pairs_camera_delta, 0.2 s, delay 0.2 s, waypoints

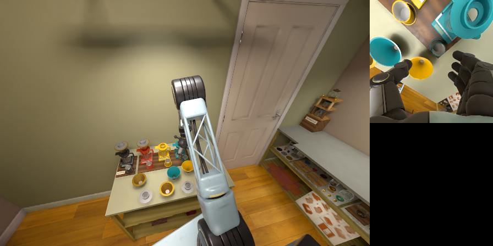R -2 255 1076, 0 80 60, 57 -49 66, 99, tips 0 -60 176, 30 59 178, 0 62 178, -30 58 178. Base. Camera 999, 0 -82 -58

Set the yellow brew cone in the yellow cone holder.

position x=+25 y=+73 z=-34 rotation rx=-0.6 ry=-11.7 rz=-9.2 grip=+27 thumb thumb_x=+0 thumb_y=-13 thumb_z=+0 index index_x=+0 index_y=+14 index_z=+0 middle middle_x=+0 middle_y=+12 middle_z=+0 ring ring_x=+0 ring_y=+14 ring_z=+0 | base forward=+0 left=+0 turn_left=+0.0
